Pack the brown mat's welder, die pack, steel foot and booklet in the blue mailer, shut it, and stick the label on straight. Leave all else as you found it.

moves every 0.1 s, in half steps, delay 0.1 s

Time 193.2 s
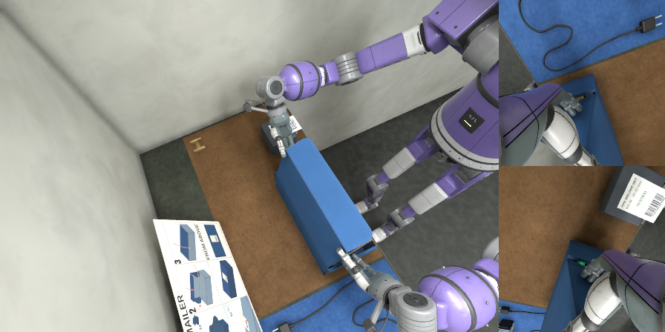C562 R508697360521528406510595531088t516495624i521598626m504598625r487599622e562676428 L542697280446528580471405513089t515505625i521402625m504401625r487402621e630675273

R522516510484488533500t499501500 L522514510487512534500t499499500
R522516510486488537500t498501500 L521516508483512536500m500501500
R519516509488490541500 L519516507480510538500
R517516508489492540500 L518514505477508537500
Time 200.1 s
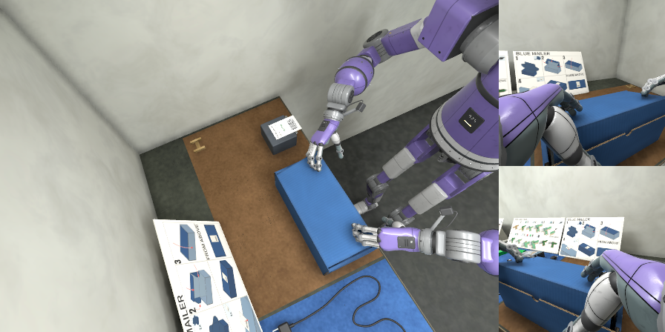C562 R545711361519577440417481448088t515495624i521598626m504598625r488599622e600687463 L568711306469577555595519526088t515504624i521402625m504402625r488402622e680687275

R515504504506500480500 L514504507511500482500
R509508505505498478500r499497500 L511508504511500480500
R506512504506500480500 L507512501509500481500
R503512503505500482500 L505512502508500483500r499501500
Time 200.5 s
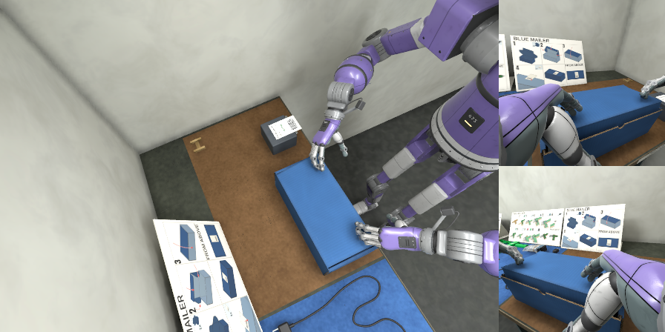C562 R548712362529576442415494448088t515495624i521598626m504598625r488597622e598686463 L571712308478576561596506527088t515504624i521402625m504402625r487403622e680685274

R503512501504500485500r499499500 L503512501507500486500
R501512502505500487500r499500500 L500512500508500488500
R503514501503500488500 L500514500507500490500r500500501
R500508500503500492500r499500500 L502510499504500494500
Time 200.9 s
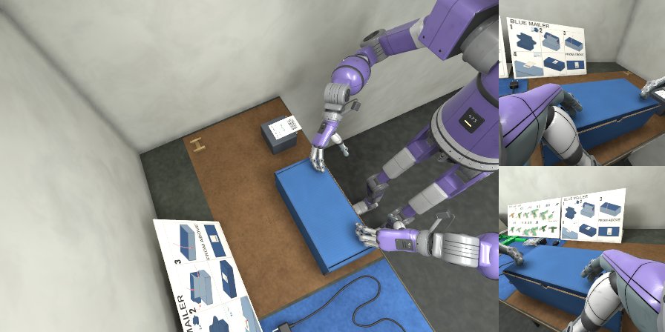C562 R549715362537575445415504448089t515495624i521598626m504598625r487597622e596686462 L572715308485575565596496527088t515504624i521402625m504402625r487403621e677685273

R500504500r499500500
Rr500501500 L500500500501500497500r500499500
hold
Rr500502499
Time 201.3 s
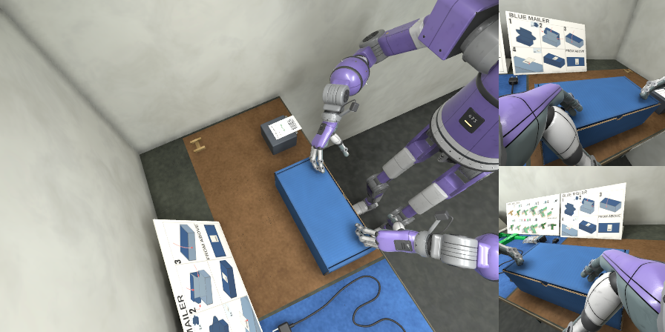C562 R549716362539574446415507448089t515495624i521598626m504598625r487597622e595686462 L572716308487574566596493527088t515504624i521402625m504402625r488402622e676685273

R500500500t500502500m500499500r500500499 Lt500499500i500502500m500501500
R500484500t500508500i500494500m500493500r500494500 L501494502t500493500i500508500m500507500r500506500
R500460500t500513500i500489500m500488500r500488500 L501482502t500488500i500513500m500512500r500511500
R499446513499502507500t500512500i500489500m500488500r500487500 L500470500t500488500i500513500m500512500r500511500
R499446531498504516500t500512500i500490500m500488500r500488500 L501464497t500489500i500513500m500512500r500511500
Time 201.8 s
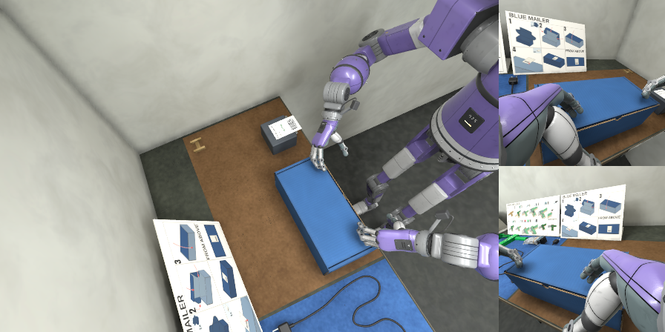C562 R549712363539574446415507448074t515503624i521592626m504592625r487591622e594685462 L572714308487574566596493527073t515498625i521410625m504409625r488408622e676685273

R500466559498508529500t500512500i500489500m500488500r500488500 L505466496498496505500t500489500i500512500m500512500r500511500
R500494583498510545500t500511500i500489500m500488500r500488500 L507476490497492508500t500490500i500512500m500512500r500512500
R503522599500514553500t500509500i500488500m500488500r500489500e618466567 L509486487496492506500t500490500i500512500m500512500r500512500
R503540604501518556500t500508500i500494500m500495500r500495500e633480541 L507492486499494503500t500491500i500512500m500512500r500513500
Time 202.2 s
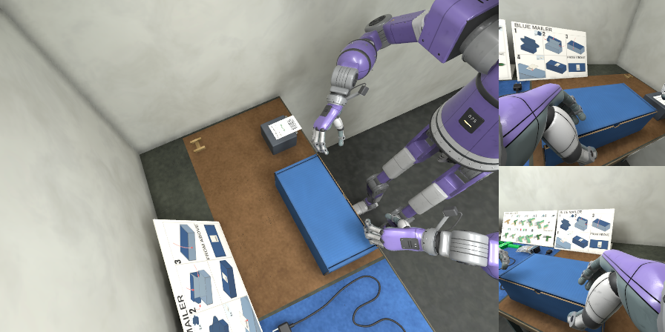C562 R548705374520580443413488453044t515518624i521578626m504576625r487575621e603677474 L573708307483574565595496529043t515484625i521426625m504425625r488423622e678683271

R501554609504522557500t500502500i500494500m500496500r500497500 L505498487500496500500t500490500i500512500m500512500r500513499
R498560613505526559500t500503500 Lt500489500i500505500m500510500r500511499
R498564613506526557500t500503499i500495499m500498499 L499500498500498500500t500489500i500505500m500505500r500506500
R499570615507528558500t500502500i500499500m500499500 Lt500497499i500504499m500501499r500503500
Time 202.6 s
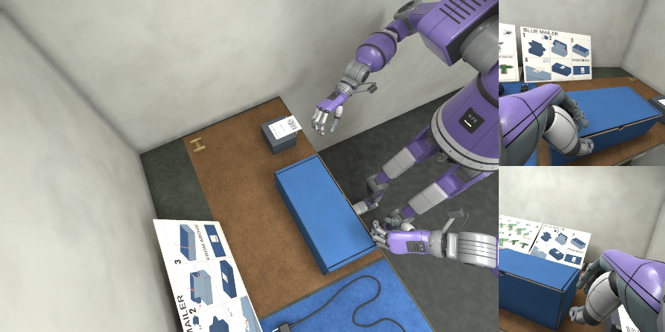C562 R546714395479580444418454465030t515524624i521569626m504569625r487569621e629673480 L574706305480575564595497532017t515472625i521440625m504440625r488439621e680682271

R494568608507528558500 Lt501488496i500510497m500505498
R488568595507528558500 Lt500498500i500501500m500501500
R478560573506524552500 Lt500491498i500503499m500502500
R467554552505522546500 Lt501486495i500506498m500503499
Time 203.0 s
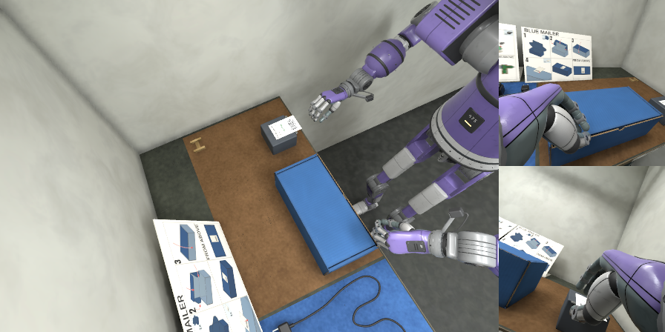C562 R543726418439565454438425477027t515526624i521568626m504568625r487569621e642677476 L574706305480575564594497533001t516461623i521447624m504444624r488442621e680682271

R456536524503516531500m500501500 Lt500502501i500498501m500500501
R454520501501508517500 Li500496501m500498501
R466508493501504506500
R483502497501502502500
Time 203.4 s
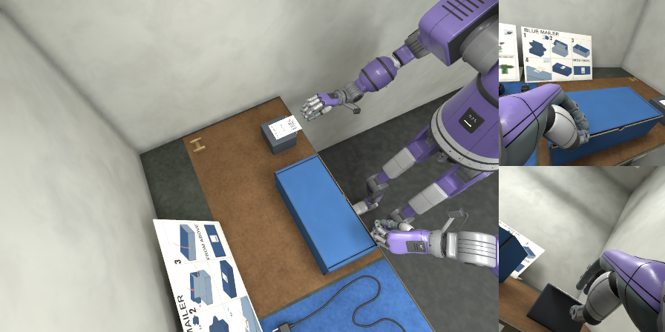C562 R534734424420548463456412481028t515525624i521568626m504568625r487569621e637688466 L574706305480575564594497533001t515461623i521445625m504444625r488442621e680682271

hold
hold
R497500499
R482500490
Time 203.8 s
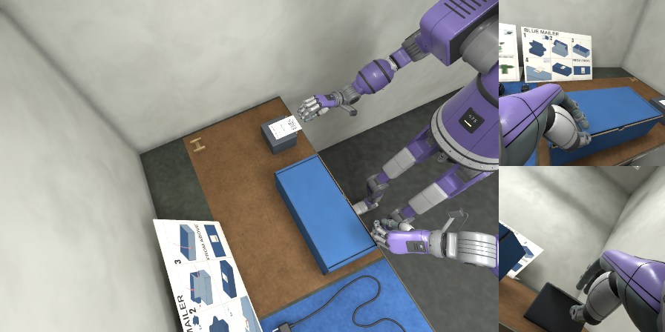C562 R532734424419547464457412481028t515525624i521568626m504569625r487569621e636690465 L574706305480575564594497533005t515463624i521443625m504443625r488442621e680682271

R467502484500502500500
R464502483
R467500486
R475500487
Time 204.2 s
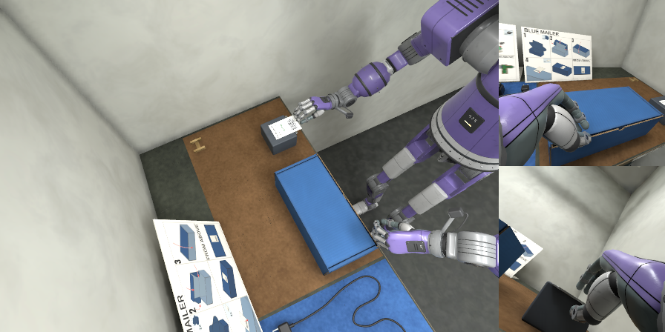C562 R526734421419547465457412481028t515525624i521568626m504569625r487569621e632692462 L574706305480575564594497533005t515463624i521443625m504443625r488442621e680682271

R478500490
R487500495
hold
R500500500
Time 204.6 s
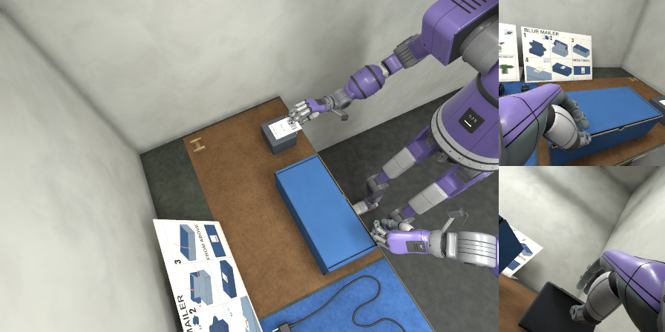C562 R522734419419547465457412481028t515525624i521568626m504569625r487569621e629693461 L574706305480575564594497533005t515463624i521443625m504443625r488442621e680682271

hold
Rt500503500i500496500m500497500r500497500
Rt500505500i500493500m500495500r500495500
Rt500505500i500493500m500495500
Rt500505500i500493500m500495500r500495500
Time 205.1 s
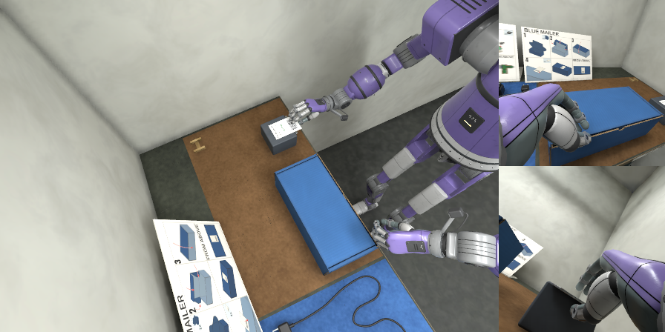C562 R522734419419547465457412481022t515528624i521564626m504566625r487566621e629693461 L574706305480575564594497533005t515463624i521443625m504443625r488442621e680682271

Rt500504500i500493500m500495500r500495500
Rt500504500i500493499m500495500r500495500
Rt499504500i500493499m500495500r500495500
Rt499505500m500495500r500495500
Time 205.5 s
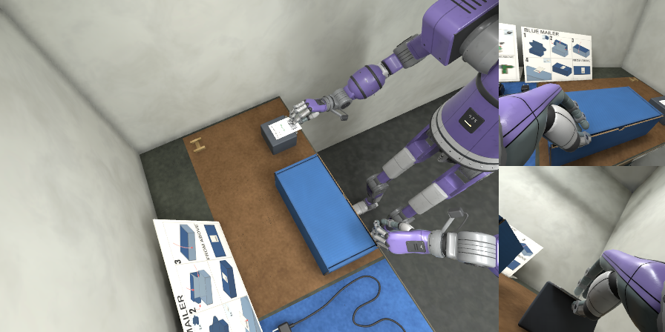C562 R522734419419547465457412481009t516533624i521555626m504560625r487560621e629693461 L574706305480575564594497533005t515463624i521443625m504443625r488442621e680682271

Rt500505500i500497500m500495500r500495500
Rt500501500i499500500m500495500r500495500
Rt500503499i499497499m500500499r500493500
Rt501508497i499494498m500500499
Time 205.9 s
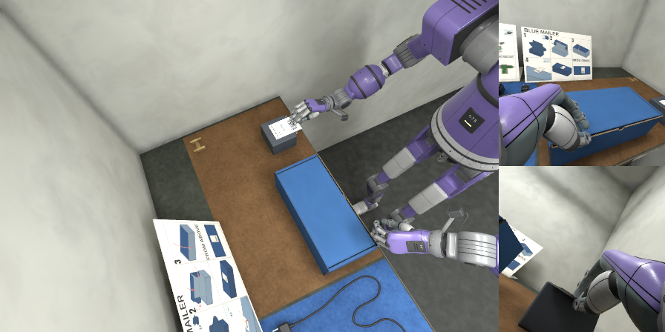C562 R522734419419547465457412481002t515537625i521553626m504554626r487554622e629693461 L574706305480575564594497533005t515463624i521443625m504443625r488442621e680682271

Rt501513496i500492497m500498499
Rt501513496i500491497m500497499r501497499
Rr501496498
Ri499491496
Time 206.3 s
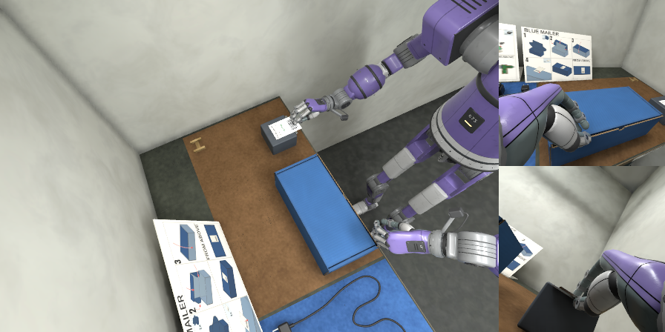C562 R522734419419547465457412481000t515539624i521552626m504553625r487550622e629693461 L574706305480575564594497533005t515463624i521443625m504443625r488442621e680682271

hold
Rt501512496
hold
R500500500
R499490498
R497476499
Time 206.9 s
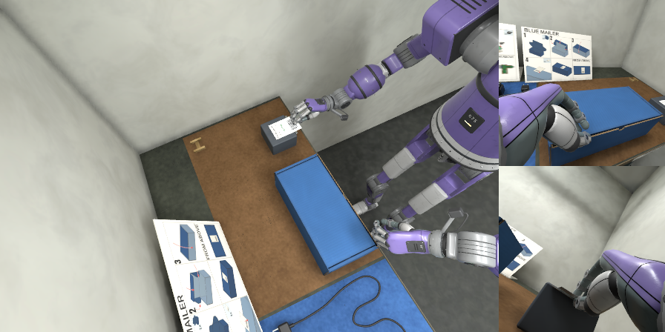C562 R522733419419547465457412481000t515539624i521551625m504553625r487550622e629693461 L574706305480575564594497533005t515463624i521443625m504443625r488442621e680682271

R497466497
R495460498
R497456499
R497454499
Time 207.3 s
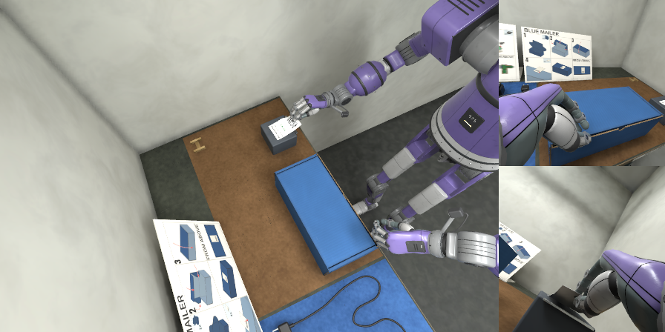C562 R521726419419547465457412481000t515541624i521551625m504553625r488547621e630692463 L574706305480575564594497533005t515463624i521443625m504443625r488442621e680682271

R495452498i499492497m500497498
R493450499
R495448498
R494446496
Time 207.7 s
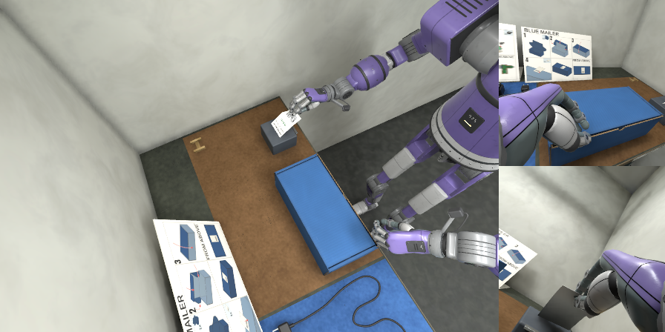C562 R520716418419547465457412481000t515541624i521551625m504553624r488547620e633690465 L574706305480575564594497533005t515463624i521443625m504443625r488442621e680682271

R494444496
R495440494501498497500
R491432475505490487500
R485424452511482475500
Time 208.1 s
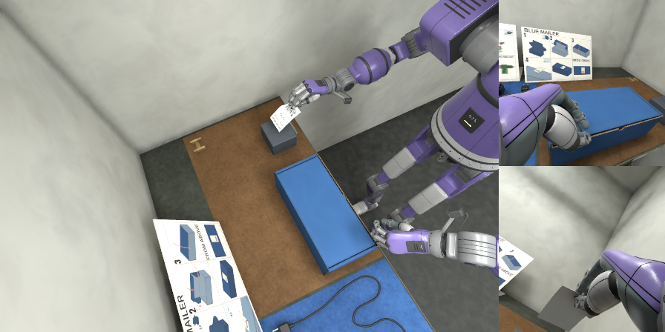C562 R519704417421549464455413480000t515541624i521551625m504553624r488547620e634688466 L574706305480575564594497533005t515463624i521443625m504443625r488442621e680682271

R480426426515476465500
R480436406518474457500
R483450389522484457500
R490462380524498465500 L497500499
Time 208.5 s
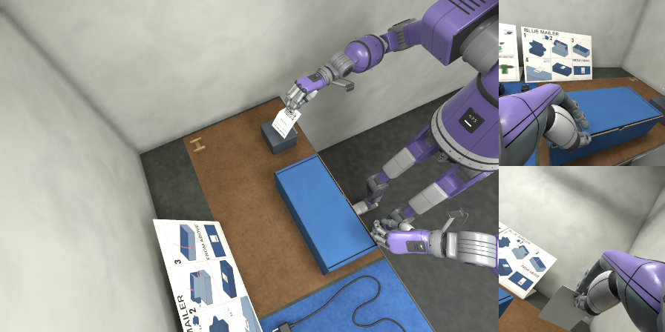C562 R516691400443572460439430462000t515541624i521551625m504553624r488547620e621684472 L574706305480575563594497533005t515463624i521443625m504443625r488442621e680682271

R497474376523514479500 L481500497501494497500
R501480370525526487500 L462500498504488494500
R507488370520534495500 L435500496506482489500
R515494368514536502500 L414500495509478485500
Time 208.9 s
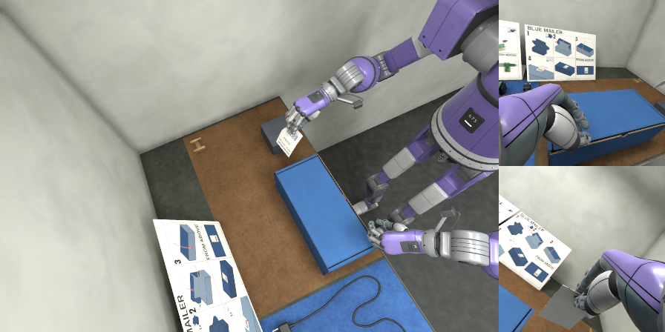C562 R516686375450584479425446460000t515541624i521551625m504553624r488547620e601697448 L569706304479574564592494538005t515463624i521443625m504443625r488442621e676684272

R527506374504530514500e510532357 L398500493508474483500
R537516382493522527500e522516422 L396500494508472483500
R548528393481510541500e537514479 L393498496504468480500
R553536404474496549500e540512511 L393500496504466479500
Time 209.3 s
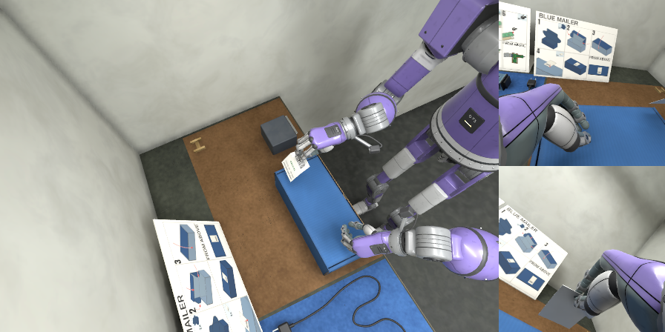C562 R521687350437577490426437476000t515541624i521551625m504553624r488547620e600704419 L548707303476573564582480553005t515463624i521443625m504442625r488442621e655689277

R554538414475484551500e541510519 L399498495503466477500
R549538423477478547500e532506512 L412500496501468478500
R537530442483478536500t501509497m500496499 L433500497500476480500
R523522463490482522500 L455500498501484487500
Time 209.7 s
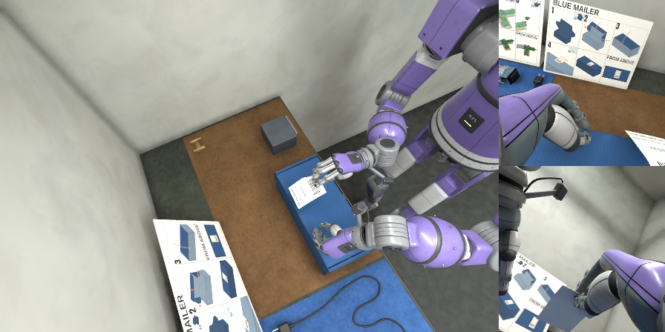C562 R531693332418549471454413483000t515541624i521551625m504553624r488547620e608706420 L528707302474575560564466569005t515463624i521443625m504442625r488442621e631687284

R511512482494490511500 L477500497499490494500
L493500499499496498500
hold
hold
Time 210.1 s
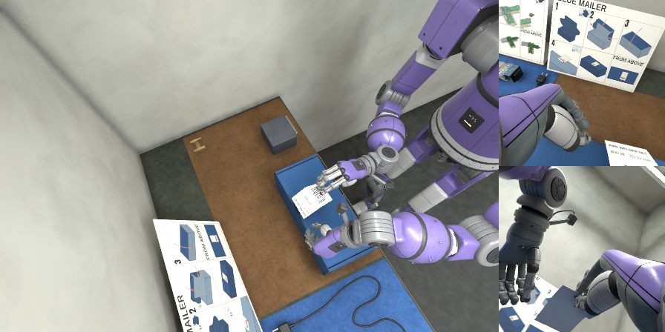C562 R534695328416541464462409484000t515540624i521551625m504553625r488547620e608706421 L524706301475576559558463572005t515463624i521443625m504442625r488442621e623684287

hold
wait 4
R509516505497502499500
R518530510495504498500 L499502503
R519538509493506499500 L498506521
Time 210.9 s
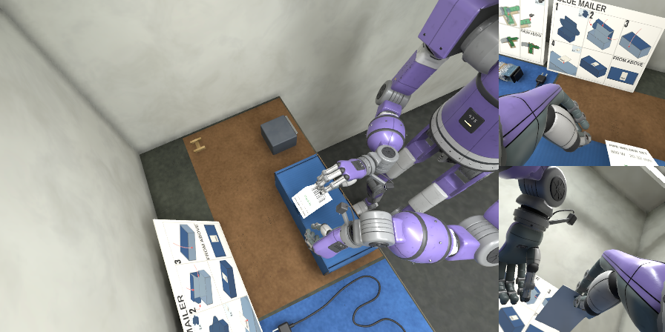C562 R534696329416542464461409485000t515540624i521551625m504553625r488547620e608706421 L524706301475576559559463572005t515463624i521443625m504442625r488442621e623684287

R517538508495504498500 L496508539
R515534509497502497500 L495512553
R516534510i499492497m501496498 L494514560
R519530509 L495514562500498500500
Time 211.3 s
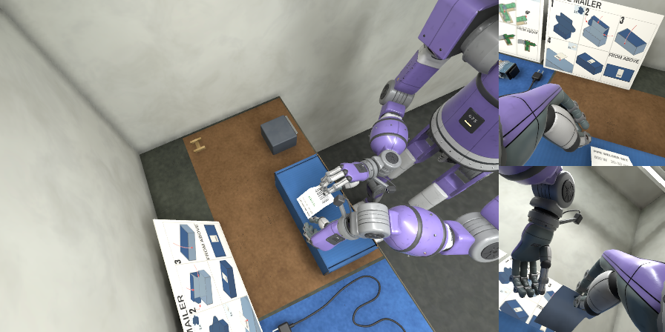C562 R538704331416542465459409490000t515540624i521551625m504553625r488547620e612707422 L523708308475577559559463572005t515463624i521443625m504442625r488442621e622685290

R521530508 L493512562e488502521
R519530507 L492512561e487494510
R516532506 L493514558e487498515
R513534505 L495520546
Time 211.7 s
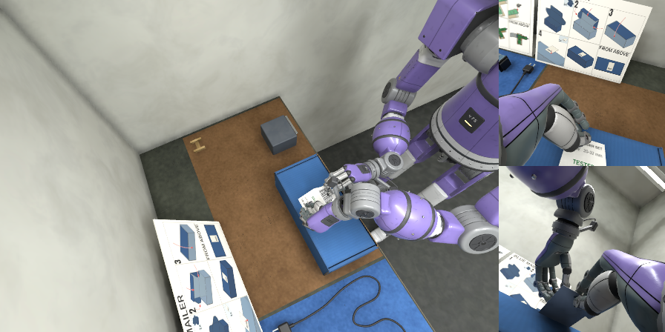C562 R542710332416542465459409490000t515540624i521550625m504552625r488547620e614707424 L521711321474577559558464573005t515463624i521443625m504442625r488442621e620686295

R511530504 L497524532
R506518504 L499522518
L501520506
L500516500
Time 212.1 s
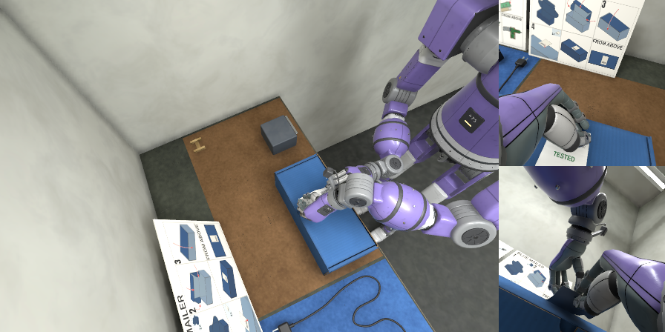C562 R544716334416542465459409490000t515540624i521550625m504552625r488547620e615707425 L521715328474577559558463573005t515463624i521443625m504442625r488442621e619688298

L500514500
L503512501
L503510501501500497500
Lr499497502
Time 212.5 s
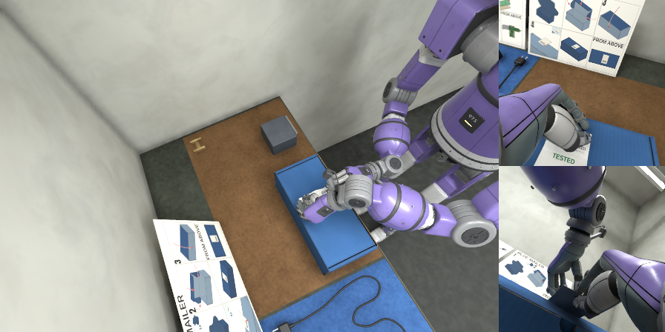C562 R544716334416542465459409490000t515540624i521550625m504552625r488547620e615707425 L520717328474577559558464573005t515463624i521443625m504442625r488444620e619688299

Lr499496503
Lr498495503
Lr498494503
hold
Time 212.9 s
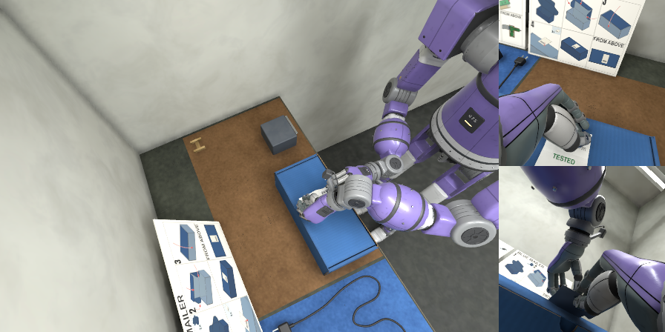C562 R544716334416542465459409490000t515540624i521550625m504552625r488547620e615707425 L520717328474577559558464573005t515463624i521443625m504442625r488445621e619688299

R499498498 Lr498493503
R499498498
Lr499492503
hold
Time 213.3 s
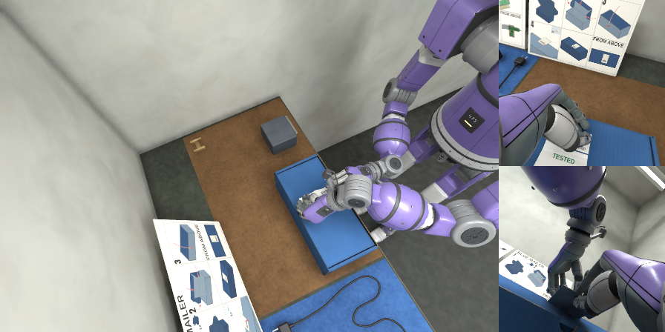C562 R544716333416542465459409490000t515540624i521550625m504552625r488547620e615707425 L520717328474577559558464573005t515463624i521443625m504442625r488445621e619688299

Lr499492503
Rt501505499i499496499m500498499 Lr498491503
Rt501500500i500499500m500499500
R503500501t500499500i500501500m500501500r500501500
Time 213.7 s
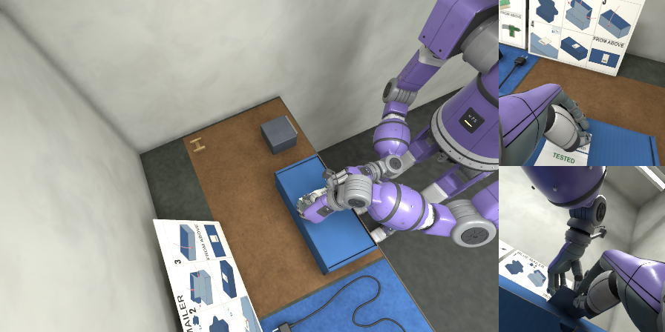C562 R544716333416542465459409490000t515540624i521551626m504552625r488547620e615707425 L520717328474577559558463573005t515463624i521443625m504442625r488444621e619688299

R503500501t500499500i501505501m500502500r500502500 Lr498491503
R503500501t500498500i500504500m500503500r500503500 Lr498490503
R505500502t500498499m500504500r500504500
Rt500493499i500508499m500507500r500507500
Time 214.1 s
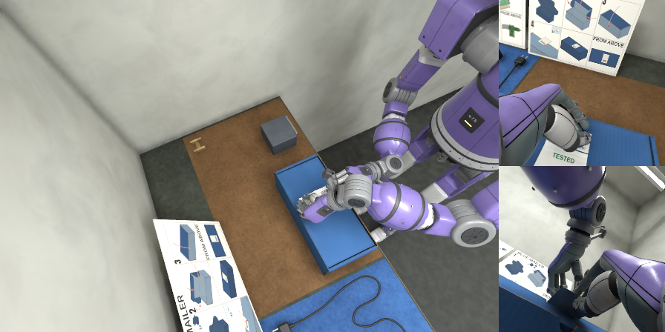C562 R544716334416542465459409490002t514537625i522554626m504554625r488548620e615707425 L520717328474577559558463573005t515463624i521443625m504442625r487444621e619688299

R505498502t501493499m500507500r500512501 Lr498489503
Ri500506500r500509501
R507498501t501498499r500507501
R508500503 Lr498488503
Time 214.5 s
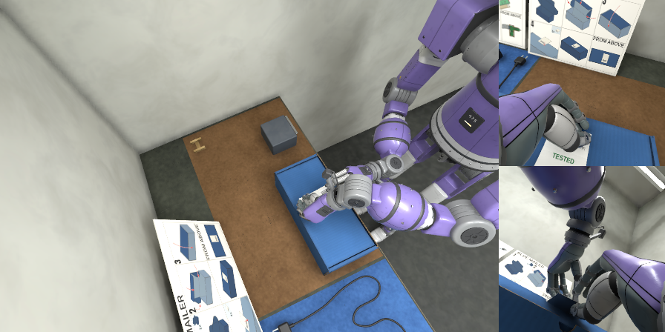C562 R545716334416542465459409490019t515527624i522561625m504562625r488560621e615707425 L520717328474577559558463573005t515463624i521443625m504442625r487444621e619688299

R510500502500500500500t500501499
Rt500502500 Lr499488504
R507500501t500503500
Rt500503500 Lr499487504
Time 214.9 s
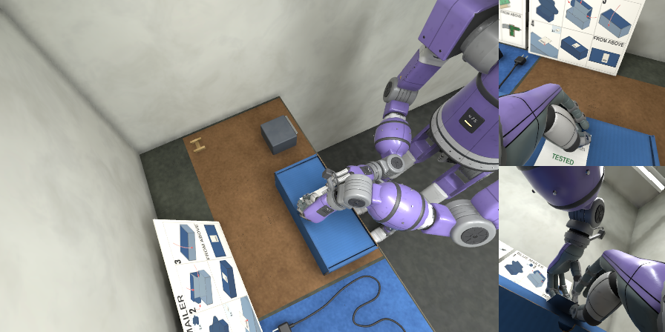C562 R545716334416541465460409490020t516527624i521562625m504562625r488563622e616707426 L521717329475577559558463573005t515463624i521443625m504442625r487443620e619688299

R505500502t499503500
R505500502t499503500 Lr498487504
R506500504 Lr498487505
R506500504t499503499
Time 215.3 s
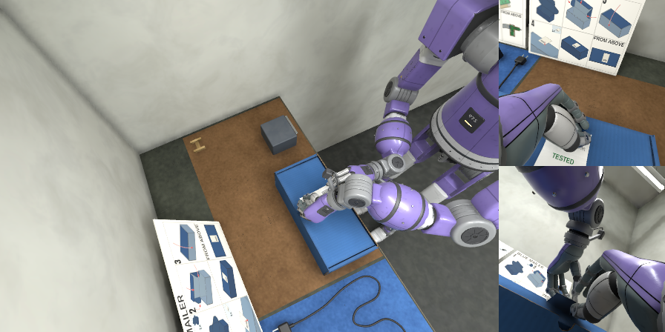C562 R546716334416541465459409490018t516529625i521562625m504562625r488563622e616707426 L521717329475577559557463573005t515463624i521443625m504442625r488443621e619688299

R505500502 Lr498486505
R505498502
hold
hold
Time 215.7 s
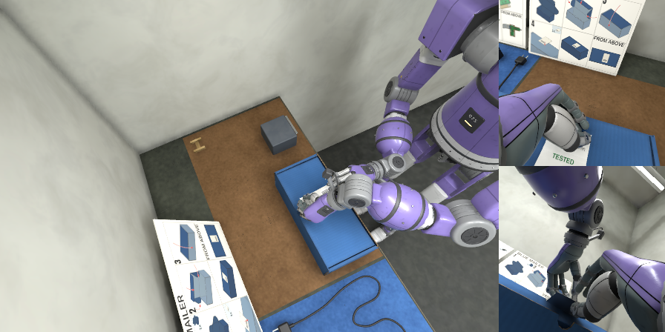C562 R547716335416541465459409490017t516530624i521562625m504562625r488563622e616707426 L521717328475577559557463573005t515463624i521443625m504442625r488443622e619688299

Rt498502499 Lr498485504
R503500501
hold
R503500501 Lr498485504
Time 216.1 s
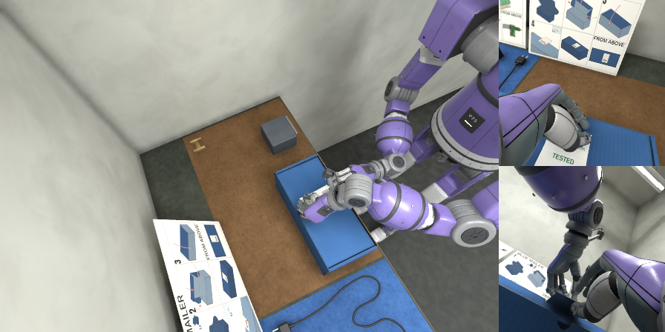C562 R547716335416541465459409490016t515531624i521562625m504562625r488563622e617707426 L521717328475577559557463573005t515463624i521443625m504442625r488443622e619688299

Rt499500500
R503498503
Lr498484504
R505500502
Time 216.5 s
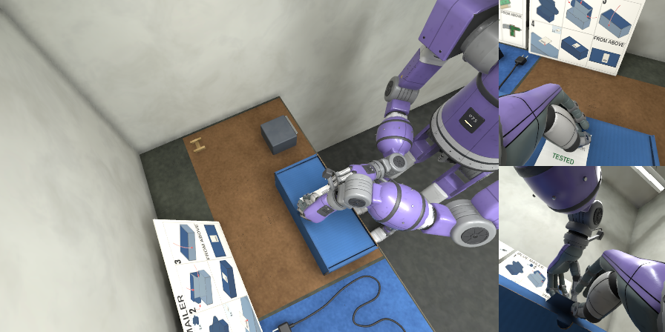C562 R547716335416541465459409490017t515530624i521562625m504562625r488563622e617707427 L521717329475577559557463573005t515463624i521443625m504442625r488443622e619688299

Rt500501500
Rt501501500
hold
hold
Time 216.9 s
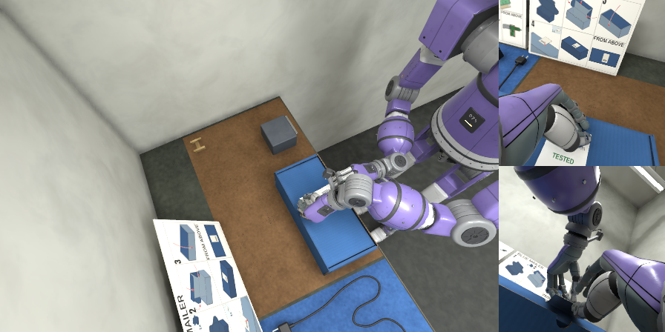C562 R548716335416541465459409490016t515531624i521562625m504562625r488563622e617707427 L521717329475577559557463573005t515463624i521443625m504442625r488442622e619688299

hold
hold
R497502499 Lr498484503
hold
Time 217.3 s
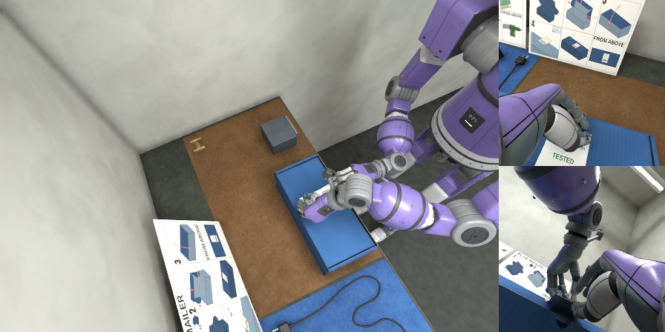C562 R548716335416541465459409490016t515532624i521562625m504562625r488563622e617707427 L521717329475577559557463573005t515463624i521443625m504442625r488442622e619688299

hold
hold
R511500504 L499508498r498485504
R521500512 L502504499
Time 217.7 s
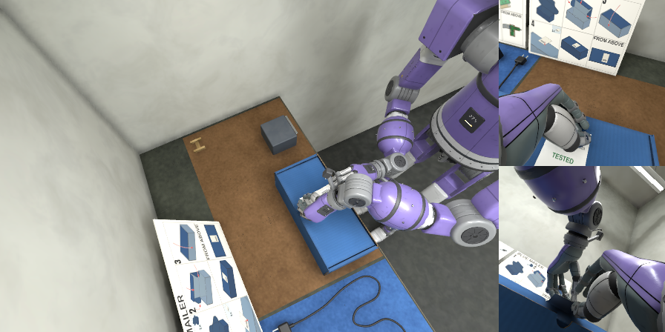C562 R548716335416541465459409490016t515532624i521562625m504562625r488563622e617707427 L521717329475577559557463573005t515463624i521443625m504442625r488442621e619688299

R524500533 L509504500
R519496553 L517506503r498487504
R517494567 L522510505r498490503
R514494570 L526512508r498493502
